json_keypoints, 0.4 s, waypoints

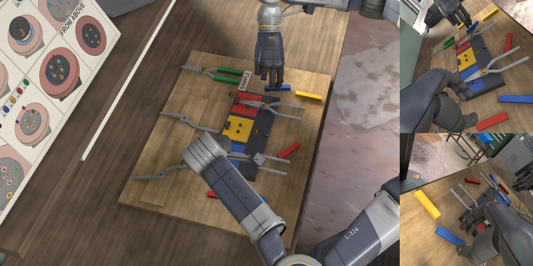R 456 -221 54, 0 0 -100, -31 95 0, 23, tips 14 28 124, 24 66 125, 6 66 126, -10 40 66, -21 39 60. L 498 130 84, 0 0 -100, -17 98 0, 29, tips 15 -23 125, 23 -66 126, 6 -67 125, -10 -40 66, -22 -39 59. Base. Camera 267 815 1094, 24 -59 -77, -95 -32 -5
{"right": {"points": [455.7, -221.9, 173.6, 462.5, -241.9, 53.6, 449.4, -200.9, 53.7], "thumb": [14.4, 27.9, 124.2], "index": [24.1, 65.9, 125.5], "middle": [6.0, 66.0, 125.7], "ring": [-9.6, 40.4, 66.3], "little": [-21.0, 39.4, 59.5]}, "left": {"points": [497.7, 130.4, 204.1, 493.7, 153.8, 84.1, 502.2, 106.1, 84.2], "thumb": [15.2, -23.0, 124.7], "index": [23.5, -66.4, 125.6], "middle": [6.3, -66.6, 125.3], "ring": [-10.1, -39.9, 65.8], "little": [-21.6, -39.1, 59.4]}, "base": [0.0, 0.0, 0.000]}

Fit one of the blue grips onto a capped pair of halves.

{"right": {"points": [456.0, -221.8, 173.7, 462.7, -241.9, 53.7, 449.6, -200.9, 53.8], "thumb": [14.5, 27.9, 124.2], "index": [24.1, 66.0, 125.4], "middle": [6.0, 66.1, 125.7], "ring": [-9.6, 40.5, 66.4], "little": [-20.7, 39.4, 59.5]}, "left": {"points": [502.4, 160.8, 174.4, 501.0, 175.9, 54.4, 503.8, 145.0, 54.5], "thumb": [16.5, -39.7, 120.7], "index": [23.3, -58.8, 123.7], "middle": [6.3, -59.3, 122.5], "ring": [-10.0, -40.1, 64.4], "little": [-21.4, -39.1, 58.1]}, "base": [0.0, 0.1, 0.000]}
